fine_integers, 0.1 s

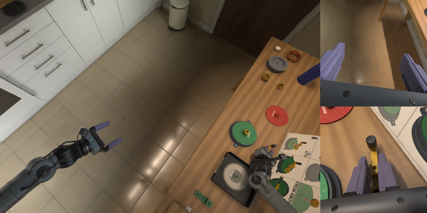R 229 -625 34, 36 -73 -58, -90 -44 0, 19. L 395 192 219, 47 -73 -50, -83 -56 4, 94. Camera 216 -7 930, 37 -5 -93, -12 -99 0
22926,-62466,3368,20580,-12840,10610,1882,39536,19165,21921,20967,-10823,11797,9400

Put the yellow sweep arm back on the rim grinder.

22928,-62416,4319,20620,-12804,10627,0,39547,19199,21950,20965,-10828,11794,9400
